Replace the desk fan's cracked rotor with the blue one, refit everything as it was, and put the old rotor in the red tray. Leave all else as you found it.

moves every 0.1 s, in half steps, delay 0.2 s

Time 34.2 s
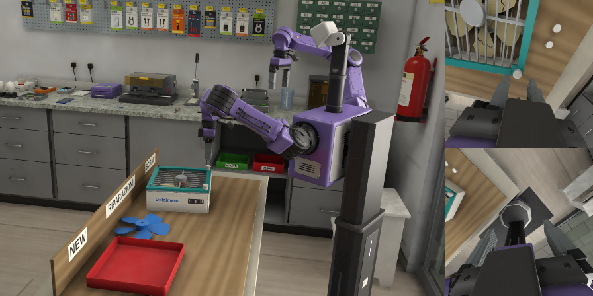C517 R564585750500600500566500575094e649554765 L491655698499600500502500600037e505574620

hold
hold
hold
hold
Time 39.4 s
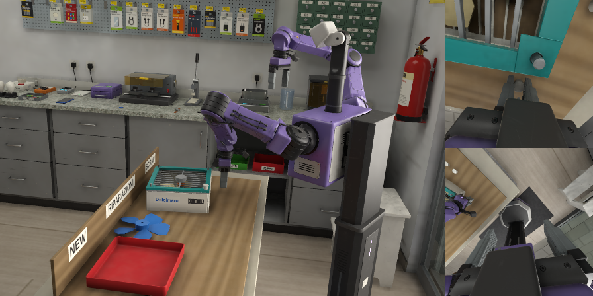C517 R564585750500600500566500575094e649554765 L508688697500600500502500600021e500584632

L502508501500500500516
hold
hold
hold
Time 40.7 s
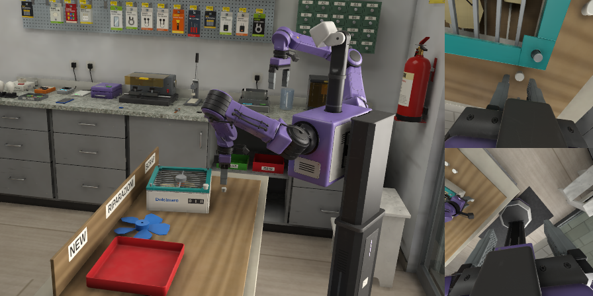C517 R564585750500600500566500575094e649554765 L507675695500600500502500600037e503578624

L475414417e522514371
L470434401e524538363
L466450391e525568359
L464466385e525614359
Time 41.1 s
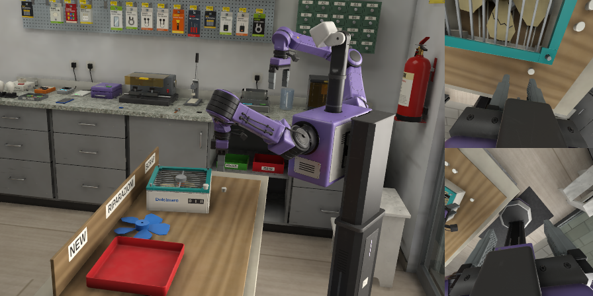C517 R564585750500600500566500575094e649555765 L502659682500600501502499600037e508577602

L465478383e527662373
L464492385
L465500388e546682422
L469504403e548640450
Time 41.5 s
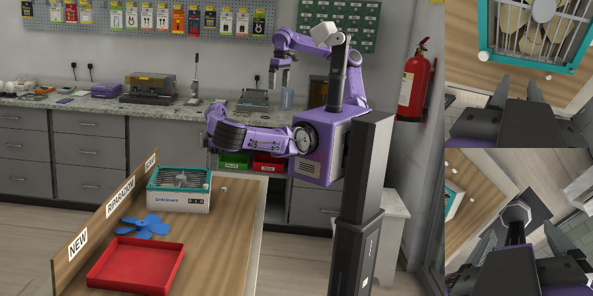C517 R564585750500600500566500575094e649555765 L495653661500600502502498600037e513602579

L478508421
L489516453
L499526479
L501522494
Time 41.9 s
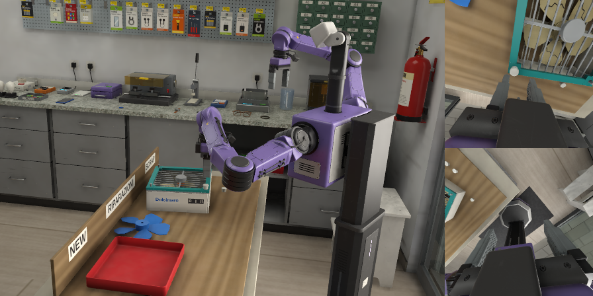C517 R564585750500600500566500575094e649555765 L490654647500600501502499600037e521622571

L503512499
hold
hold
hold
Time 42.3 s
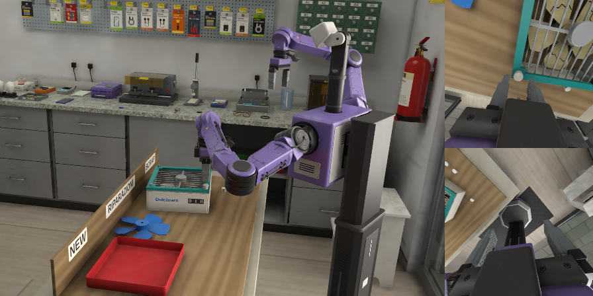C517 R564585750500600500566500575094e649555765 L490657646500600500502500600037e522623571

hold
hold
L505498498
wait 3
L504514500500500500497
L504528500
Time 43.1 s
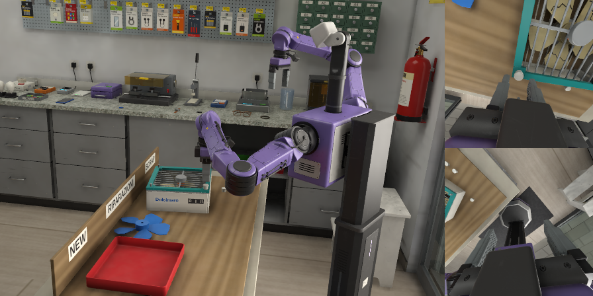C517 R564585750500600500566500575094e649555765 L490657646500600500502500600037e522623571

L504542500
L504546500
L504540500e511528501
L504528500
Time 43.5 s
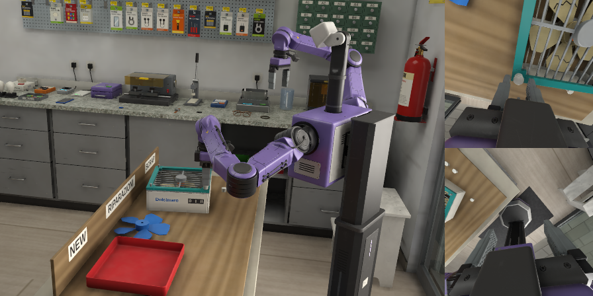C517 R564585750500600500566500575094e649555765 L490664646500600500502500600034e523626570

L504514500
hold
hold
L504500500499500502467
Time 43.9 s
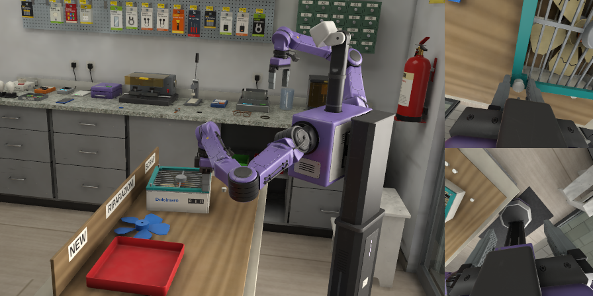C517 R564585750500600500566500575094e649554765 L490667646500600500502500600034e524628570

hold
hold
hold
hold
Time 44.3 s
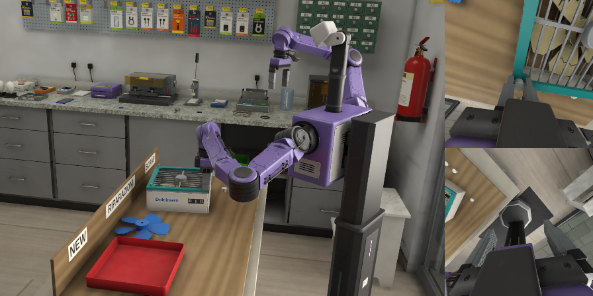C517 R564585750500600500566500575094e649554765 L490667646500600500502500600021e524628570

hold
L503500499500500513500
L500498500500500527500
L498498499500500538500
L498498499501500536500
L498498499500498522500
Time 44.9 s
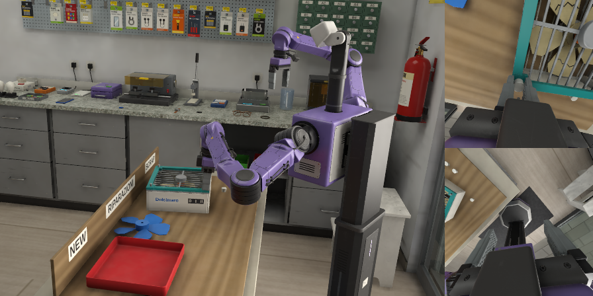C517 R565585750500600500566500575094e649554765 L490667646487599500502500600021e527632570

L500498500501498507500
L500496500500500496500
L502490501500500487500
L502480501500500487500
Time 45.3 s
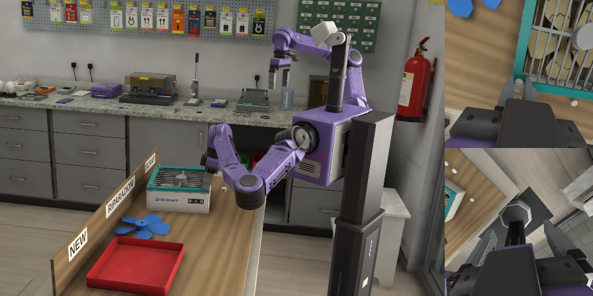C517 R564585750500600500566500575094e649554765 L490666646479598501502500600021e529634569

L502474501500500491500
L504480500
hold
hold
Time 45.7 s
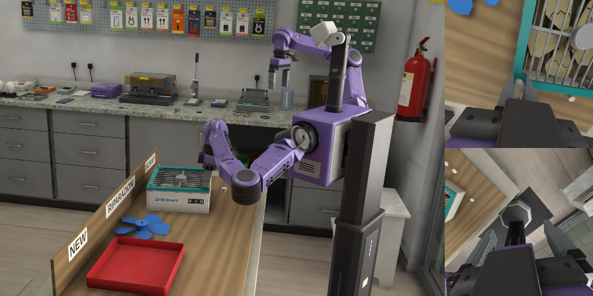C517 R564585750500600500566500575094e649554765 L489663646486599501502500600021e526629569

hold
hold
L507486508
L516474523499500497500
L532474553499500493500
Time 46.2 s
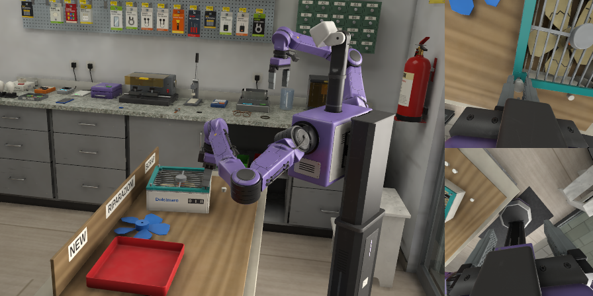C517 R564585750500600500566500575094e649554765 L490662646486599500502500600021e525629570

L551488582501500489500
L562508603501500489500
L565526609502500487500e437352585
L561552605502500487500
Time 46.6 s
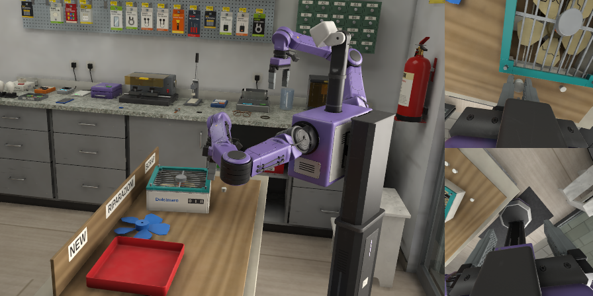C517 R564585750500600500566500575094e649554765 L497660658491600499502501600021e514608577

L557576594503500488500
L545598573504500491500
L531612550
L519606529e471530551
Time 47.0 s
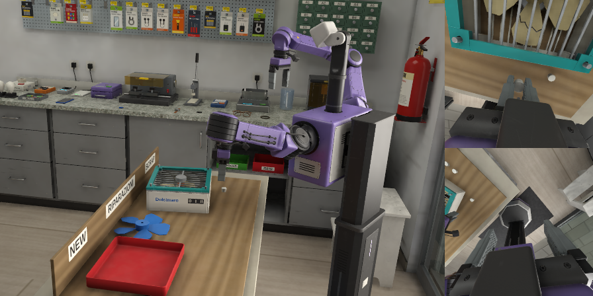C517 R564585750500600500566500575094e649554765 L507672675498600498501502600021e504588598

L511590514
L506562505503500499500
L504542502
L504520502
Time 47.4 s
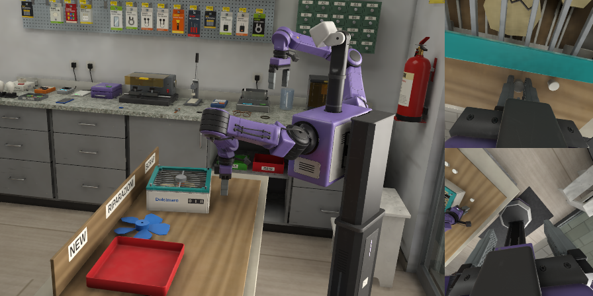C517 R564585750500600500566500575094e649554765 L509689679500600500501500600021e500591608

L504510502500500500516
L504502502
hold
hold
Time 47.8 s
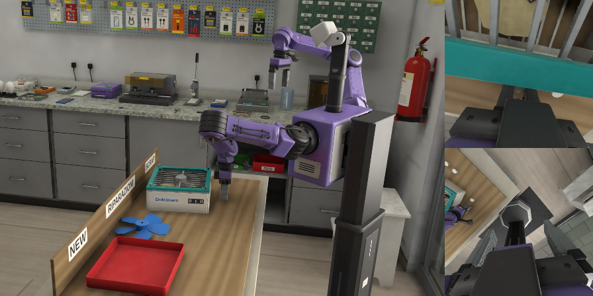C517 R564585750500600500566500575094e649554765 L509691679500600500501500600037e499592609

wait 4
L504502502
hold
hold
hold
L504482502
L502458501
L501424498e517490451
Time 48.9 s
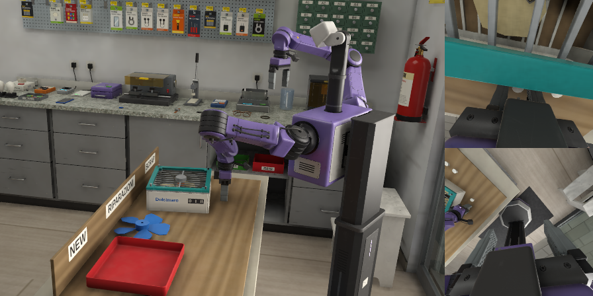C517 R564585750500600500566500575094e649554765 L509691679500600500501500600037e499592609

L496400494e522490440
L486384487e528492432
L475380479e531496431
L460386468e532510424
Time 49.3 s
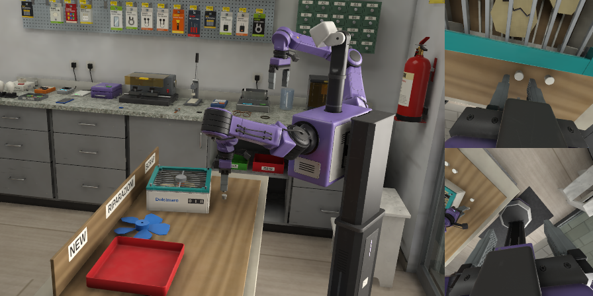C517 R564585750500600500566500575094e649554765 L507674678500600500501500600037e503588601

L447394457e531524426
L431410445e527542431
L419426437
L409444430
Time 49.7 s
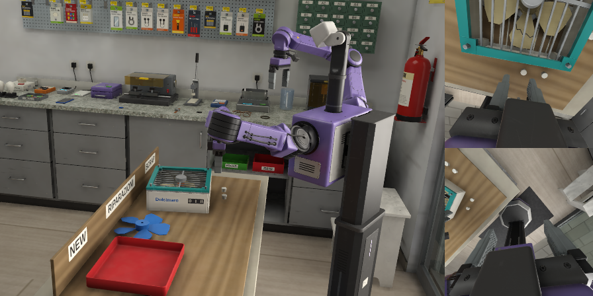C517 R564585750500600500566500575094e649555765 L498654671500600501502499600037e509590588

L403460425e515560459
L400476421e511564468
L399490419e509554477
L407510422e508538484
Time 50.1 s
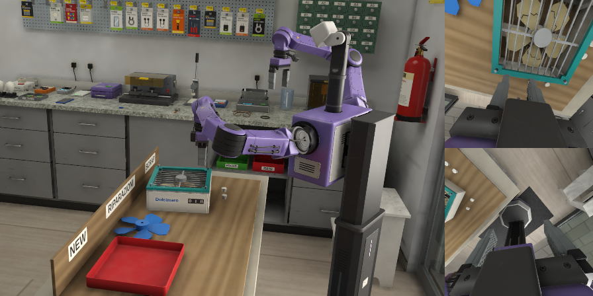C517 R564585750500600500566500575094e649555765 L480646658500600501502499600037e512600580

L420524431
L451538454
L478542476
L497532492
